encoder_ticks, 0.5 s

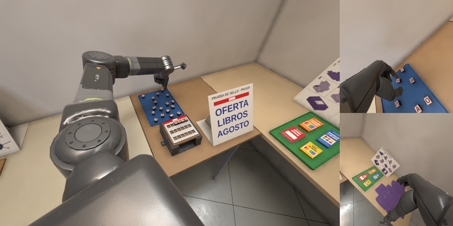R joints 133 21 -83 43 -93 100 -159, 539 -216 646, 0 0 -100, 100 0 0, 96, tips 15 -12 123, 21 106 124, 4 106 125, -13 107 122, -28 104 102. L joints 81 75 -99 74 54 -63 84, 450 655 105, -1 -1 -100, -34 -94 1, 14, tips 15 -27 124, 15 -68 125, 6 -43 74, -10 -41 66, -21 -39 60. Torso joints 382. Base. Head 52 47. Camera 41 65 624, 42 54 -73, 79 -61 0
3560,2290,1109,2532,985,3190,243,96,15,-12,123,21,106,124,4,106,125,-13,107,122,-28,104,102,2968,2901,922,2886,2667,1329,2999,14,15,-27,124,15,-68,125,6,-43,74,-10,-41,66,-21,-39,60,382,0,0,2048,2643,2578

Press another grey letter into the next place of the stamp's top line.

3561,2292,1109,2535,985,3191,244,96,15,-12,123,21,106,124,4,106,125,-13,107,122,-28,104,102,2853,2730,950,2468,2819,1536,2764,14,15,-27,124,15,-68,125,6,-43,74,-10,-41,66,-21,-39,60,382,0,0,2048,2642,2578
